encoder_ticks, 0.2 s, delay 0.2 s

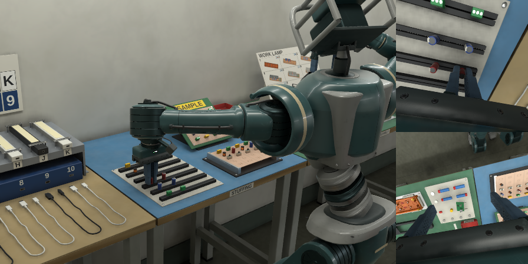R joints 129 76 -92 120 -63 115 -130, 311 -332 309, 0 0 -100, 0 100 0, 110. L joints 94 60 -112 100 -92 72 -140, 450 324 23, 0 1 -100, -1 100 1, 12. Torso joints 351. Base. Camera -688 1099 732, 71 -60 -37, -64 -77 3
3511,2911,1000,3408,1336,3359,566,110,3119,2736,772,3191,1006,2863,457,12,351,0,0,2048

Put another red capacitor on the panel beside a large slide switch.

3511,2911,1000,3408,1336,3359,566,110,3138,2743,783,3203,1016,2889,459,9,351,0,0,2048
